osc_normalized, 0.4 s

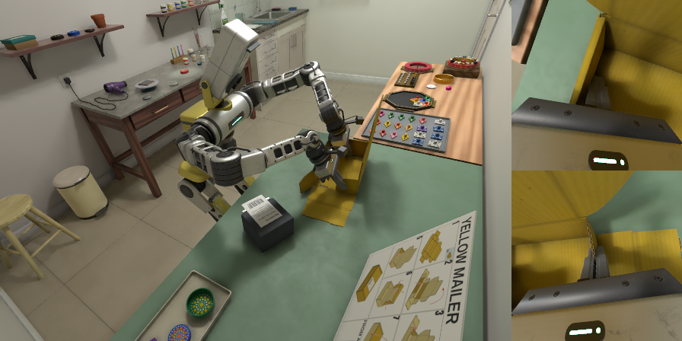R 574 -86 39, 60 9 -79, 12 -99 -2, 2. L 549 130 25, 40 22 -89, 14 -97 -18, 0. Base. Camera 680 -802 672, -42 66 -62, 88 47 -10

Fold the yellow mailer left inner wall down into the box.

[0.000, 0.000, 0.000, 0.000, 0.000, 0.000, 1.00, -0.013, 0.006, -0.017, 0.021, -0.306, -0.067, 1.00, 0.000, 0.000, 0.000]
